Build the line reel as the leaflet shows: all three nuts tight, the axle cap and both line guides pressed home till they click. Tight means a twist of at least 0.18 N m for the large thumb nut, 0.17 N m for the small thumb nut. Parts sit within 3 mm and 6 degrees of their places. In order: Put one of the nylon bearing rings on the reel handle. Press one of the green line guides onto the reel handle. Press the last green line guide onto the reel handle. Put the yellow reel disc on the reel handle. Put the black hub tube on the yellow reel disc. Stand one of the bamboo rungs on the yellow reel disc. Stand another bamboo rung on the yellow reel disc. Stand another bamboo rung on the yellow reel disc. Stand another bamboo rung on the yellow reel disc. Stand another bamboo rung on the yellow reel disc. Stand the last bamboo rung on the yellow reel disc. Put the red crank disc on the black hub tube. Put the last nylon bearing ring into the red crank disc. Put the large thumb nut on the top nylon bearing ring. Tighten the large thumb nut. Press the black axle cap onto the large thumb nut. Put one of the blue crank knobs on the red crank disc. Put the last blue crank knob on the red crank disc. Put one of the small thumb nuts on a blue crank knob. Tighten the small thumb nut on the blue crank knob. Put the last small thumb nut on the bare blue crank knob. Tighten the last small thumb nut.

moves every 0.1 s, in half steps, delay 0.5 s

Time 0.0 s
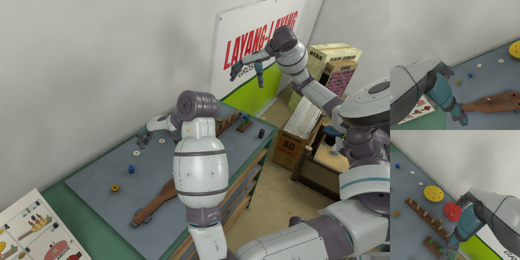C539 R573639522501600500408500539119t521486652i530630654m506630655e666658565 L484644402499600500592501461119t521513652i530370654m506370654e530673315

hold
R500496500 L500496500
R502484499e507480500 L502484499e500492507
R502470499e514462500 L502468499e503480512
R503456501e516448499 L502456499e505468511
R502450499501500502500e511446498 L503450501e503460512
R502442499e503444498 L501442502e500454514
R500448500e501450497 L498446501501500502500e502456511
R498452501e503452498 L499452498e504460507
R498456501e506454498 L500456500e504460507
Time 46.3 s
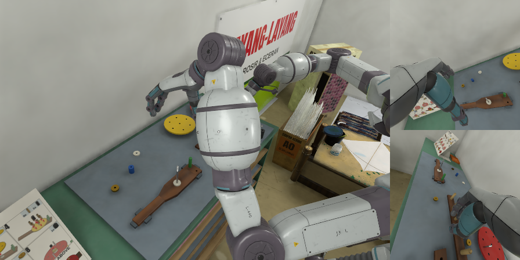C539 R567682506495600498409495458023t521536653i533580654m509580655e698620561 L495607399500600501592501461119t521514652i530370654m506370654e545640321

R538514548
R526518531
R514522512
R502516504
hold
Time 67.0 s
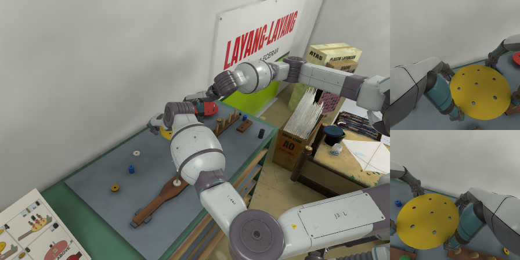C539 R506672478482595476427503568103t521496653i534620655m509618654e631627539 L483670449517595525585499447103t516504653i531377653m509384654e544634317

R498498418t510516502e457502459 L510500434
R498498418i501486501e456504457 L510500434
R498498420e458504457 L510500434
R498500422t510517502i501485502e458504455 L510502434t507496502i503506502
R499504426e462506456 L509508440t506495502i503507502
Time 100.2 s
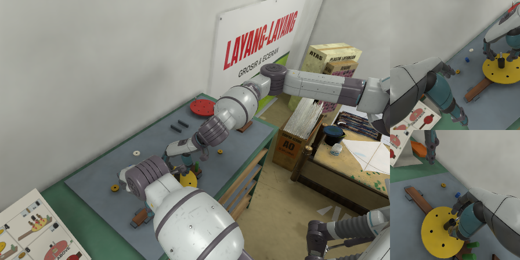C539 R496686416499600498405499530037t521529653i533586655m509587654e595622499 L467668370500600500565500424119t521514652i534371654m509370655e565625271

R522496544500474500500t500502500m500499500e537492556
R522496550500466500500t500505499i500497499m500498499e549496566
R525498557500462500500t500501500i501500500m500499500e555502570
R529500567498462500500t500502500i500499500e564502575
R532500575498462500500t500499500i500501500e570500574
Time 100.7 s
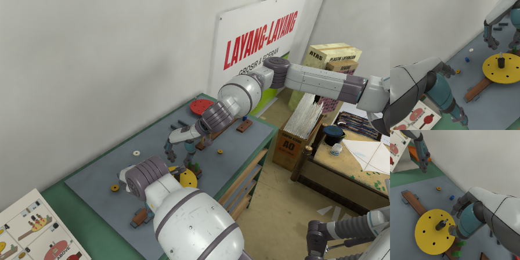C539 R499675422498600498404499529029t521533653i533582655m509583654e598617505 L467668369500600500565500424119t521514652i534371654m509370655e565625271

R536500580498462500500e573500571
R537500582498460502500t500499500i500501500e575500567
R537504584498460500500
R535502582500462500500
R532504577498462500500
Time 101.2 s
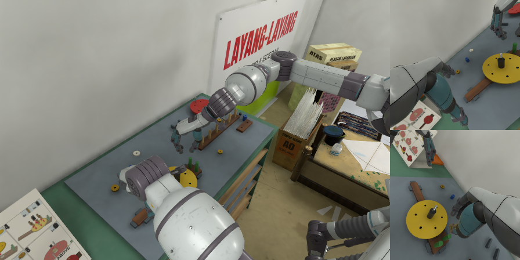C539 R505674436498600499400498499023t521537653i534579655m509580654e611616523 L467668369500600500565501424119t521514652i534371654m509370655e565625271

R531506571498462500500
R526510563500462500500e544510527
R523512556500464500500e533510518
R517512542498470500500
R514514534498480498500
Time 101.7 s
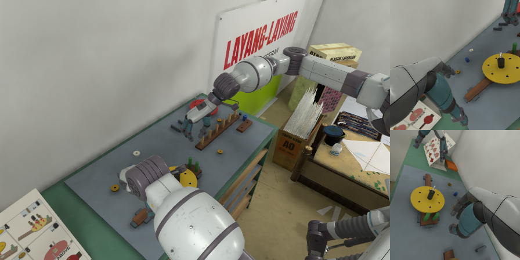C539 R514674458497600498407496464023t521536653i534580654m509580654e630616540 L467668370500600500565501424119t521514652i534371654m509370655e565625271

R517530538500490498500
R520544544
R514546532
R506542513e506514501
R500524502
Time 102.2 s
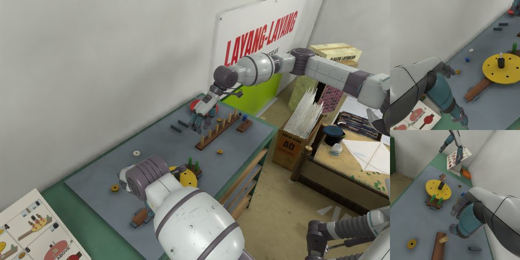C539 R521676473496600497423494436024t521536653i534580654m509580654e642619546 L467668370500600500565501424119t521514652i534371654m509370655e565625271

hold
hold
hold
hold
hold
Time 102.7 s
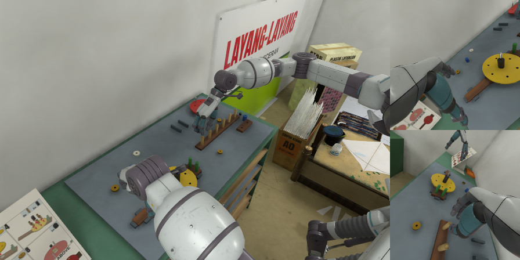C539 R525686481496600496426495433024t521536653i534580654m509580654e647625548 L467668370500600500565500424119t521514652i534371654m509370655e565625271

hold
hold
hold
R498512500
R498524500
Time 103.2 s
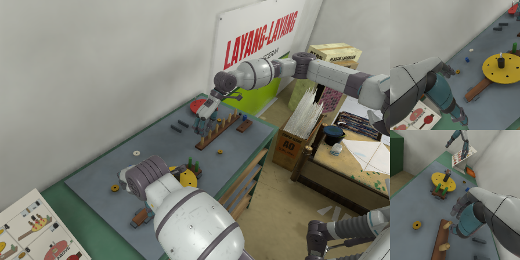C539 R525687481497600496426495433024t521536653i534580654m509580654e647625548 L467668370500600500565500424119t521514652i534371654m509370655e565625271

R498534500
R498536500
R500534500
R500528500
R500516500
hold
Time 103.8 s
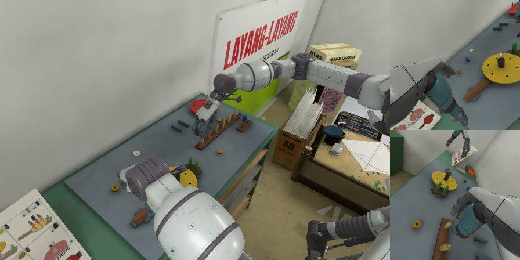C539 R525691481497600496426495433024t521536653i534580654m509580654e646626548 L467668370500600500565500424119t521514652i534371654m509370655e565625271

hold
Rt500501500i500499500m500499500
Rt500504500i500495500m500495500
hold
Rt500504500i500495500m500495500
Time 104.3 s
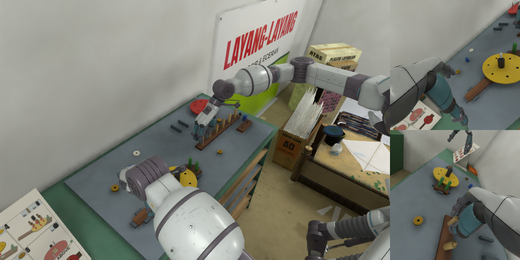C539 R524697481497600496426495433024t521536653i534580654m509580654e646630547 L467668370500600500565500424119t521514652i534371654m509370655e565625271

Rt500504500i500495500m500495500
Ri500495500m500495500
Rt500504500i500495500m500495500
Rt500504500i500495500m500495500
Rt500499500i500494500m499500500
Rt500502499i499499499m499499499
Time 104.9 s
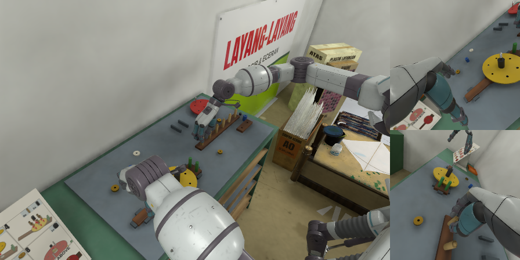C539 R524697481497600496426495433014t522540653i534574655m509575654e646630547 L467668370500600500565500424119t521514652i534371654m509370655e565625271

Rt500507498i499498498m500498498
Rt501508498
Rm500497499
hold
Ri499497499
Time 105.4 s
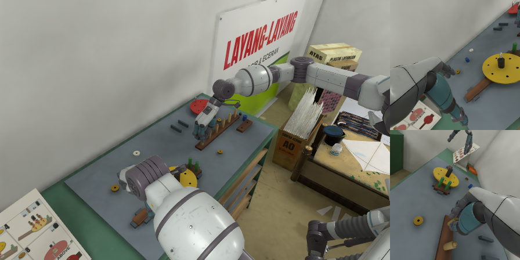C539 R524697481497600496426495433007t521542654i534568655m509570655e646630547 L467668370500600500565500424119t521514652i534371654m509370655e565625271

hold
hold
hold
hold
R500482500t501506498e498486502
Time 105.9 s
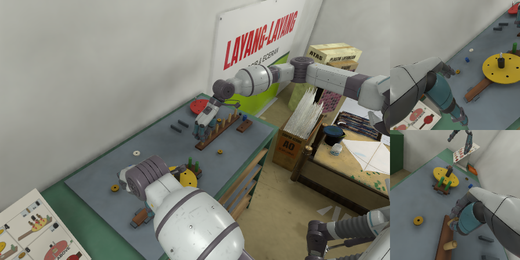C539 R524697481497600496426495433005t522544653i534569654m509570654e646630547 L467668370500600500565500424119t521514652i534371654m509370655e565625271

R500460498e499476504
R497432488t501507498i499496499m500496498e494466503
R495416472e484460498
R487416445
R482434420
R478456402e442476469
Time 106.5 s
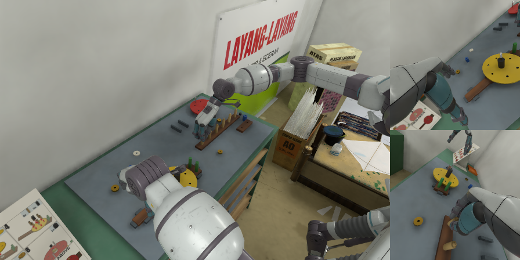C539 R524695481497600496426495433005t522544653i533569654m509569654e646629547 L467668370500600500565500424119t521514652i534371654m509370655e565625271

R477472394e441480465
R478488390e438490459
R476494390e434490454
R478504390t500508498e435494452
R476508390e437498447
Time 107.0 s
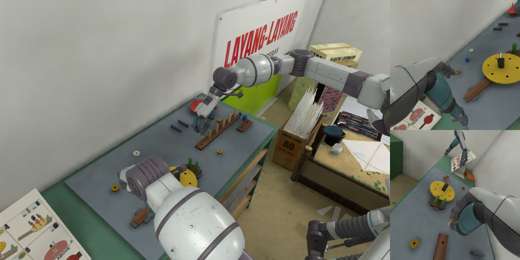C539 R521676468496600496426495433005t522544653i533569655m509569654e640621546 L467668370500600500565500424119t521514652i534371654m509370655e565625271

R476514392e438504443
R479526396e440512439
R483548411e451526446
R486562433e464534456
R494562465e483532476
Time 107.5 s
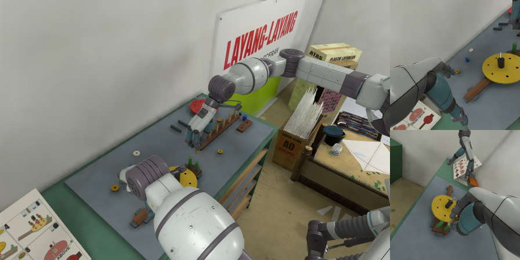C539 R515674438497600496426495433005t522544653i533569655m509569654e623617534 L467668370500600500565500424119t521514652i534371654m509370655e565625271

R498546488
R500526502
hold
hold
R500500500
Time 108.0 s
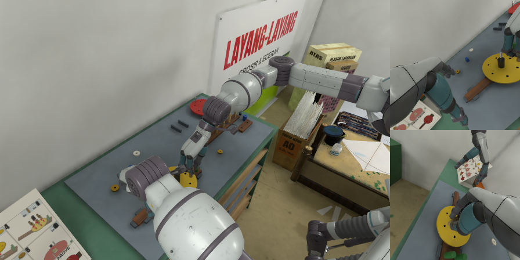C539 R511685415498600496426496433004t522544653i533569655m509569654e609621519 L467668369500600500565500424119t521514652i534371654m509370655e565625271

hold
hold
hold
hold
hold
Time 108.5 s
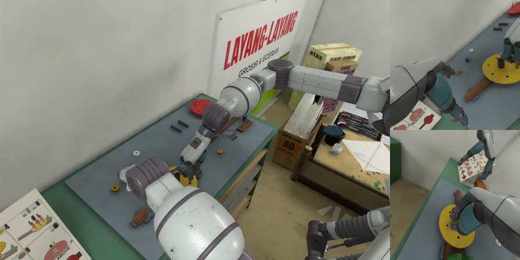C539 R510689415497600496426495433004t522544653i533569655m509569654e608625518 L467668370500600500565500424119t521514652i534371654m509370655e565625271

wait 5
R500502500
R500506500
R500510498502500500500
R500508498
R500506500
R500504500
R500504500
R500506500
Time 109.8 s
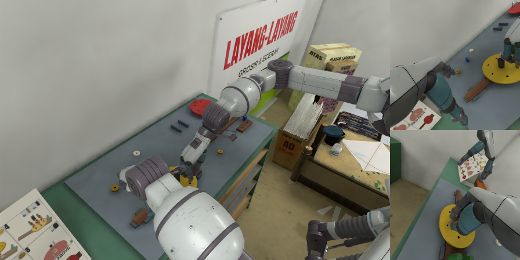C539 R510690415497600496426495433004t522544653i533569655m509569654e608625518 L467668370500600500565500424119t521514652i534371654m509370655e565625271

R500510500
R500508500
hold
hold
Rt501507498i500496499
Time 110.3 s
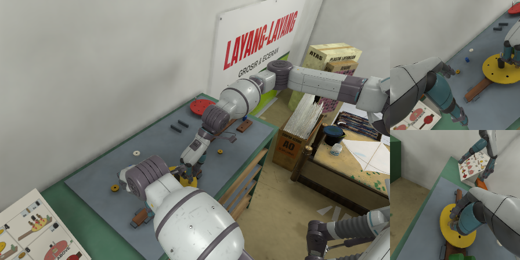C539 R510692415497600497426496433004t522544653i533569655m509569654e608626517 L467668370500600500565500424119t521514652i534371654m509370655e565625271

Rt500503499i500498499m500498499
Rt500499500i499500500m500501500
Ri499501500
Rt500499500i500501500m500501500
Ri500501500m500501500
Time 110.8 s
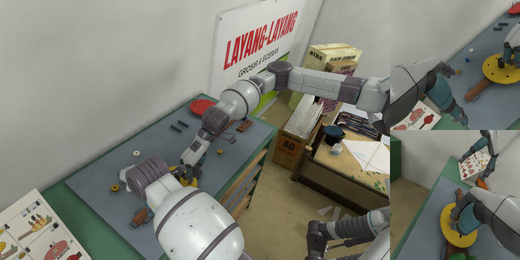C539 R510693415497600497426496433004t522544653i533569655m509569654e608626517 L467668370500600500565500424119t521514652i534371654m509370655e565625271

Rt500498500i500502500m500502500
Rt500494500i500508500m500508500
Rt500493500i500511499m500511500
Rt500495500i500507500m500507500
Rt500498500
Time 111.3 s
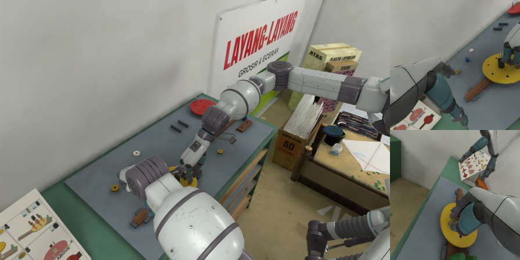C539 R510693415497600497426496433007t521543653i533570655m509570654e608626517 L467668370500600500565500424119t521514652i534371654m509370655e565625271

hold
hold
hold
hold
hold
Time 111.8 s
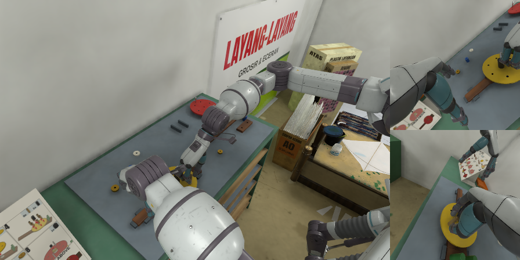C539 R510693415497600497426496433024t521536653i533580654m509580654e608627517 L467668370500600500565500424119t521514652i534371654m509370655e565625271

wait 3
R500484500
R500468502
R504458514
R509464527
R511474539500502500500e519478526
R513484543500506500500
R514490547500518500500
R516494550500528498500
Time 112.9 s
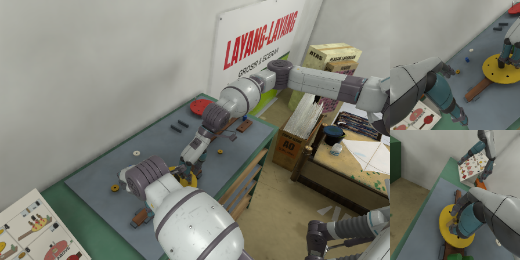C539 R510689415497600497426495433024t521536653i533580655m509580654e608625518 L467668370500600500565500424119t521514652i534371654m509370655e565625271

R518494560500534498500
R523496572500536500500e546490543
R527498583500536500500e552492546
R530498591502536500500e556496547
R530500593502538500500e558500545
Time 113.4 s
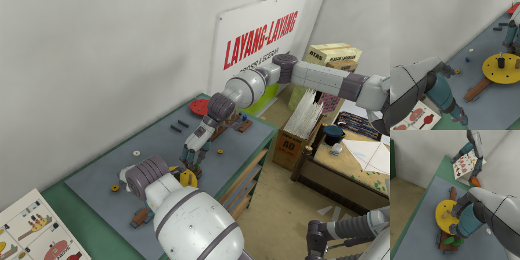C539 R514683426496600497420495440024t521536653i533580655m509580654e614621525 L467668370500600500565500424119t521514652i534371654m509370655e565625271

R528500595500538500500e560498543
R528500597500538500500
R530502597502536500500
R530500591502536500500
R527500583502538500500e545496525
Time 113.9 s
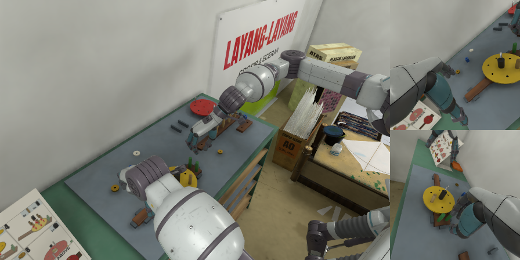C539 R521683447496600499405496469024t521536653i533580655m509580654e627619537 L467668370500600500565500424119t521514652i534371654m509370655e565625271

R523502574500538498500e535494518
R518502564500534498500e528500513
R514504551502528500500e519500510
R513504541502520500500
R513510541502510500500
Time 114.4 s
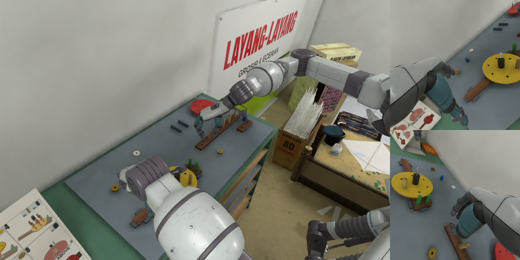C539 R528683473495600500400495504024t521536653i533580655m509580654e643620547 L467668370500600500565500424119t521514652i534371654m509370655e565625271

R514512545
R510518533
R504520516
R501514504
R500506500
